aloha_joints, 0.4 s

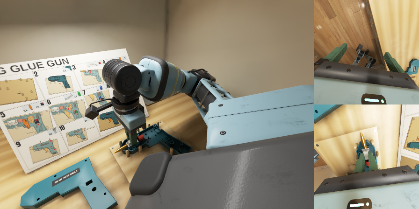R joints 101 74 -46 137 99 -108 3, 370 -327 48, 0 0 -100, 85 -53 0, 12. L joints 150 53 -83 112 -68 107 -92, 455 252 167, 0 0 -100, 41 -91 0, 110. Torso joints 231. Base. Head -70 34. Camera 197 -83 369, 28 -78 -55, -94 -34 0
[2.610, 0.927, -1.453, 1.962, -1.181, 1.864, -1.611, 1.00, 1.771, 1.298, -0.803, 2.386, 1.727, -1.883, 0.053, 0.11, 0.231, 0.000, 0.000, 0.000, -1.226, 0.585]

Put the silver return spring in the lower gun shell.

[2.610, 0.927, -1.453, 1.962, -1.181, 1.864, -1.611, 1.00, 1.798, 1.284, -0.788, 2.376, 1.758, -1.914, 0.064, 0.25, 0.231, 0.000, 0.000, 0.000, -1.225, 0.585]
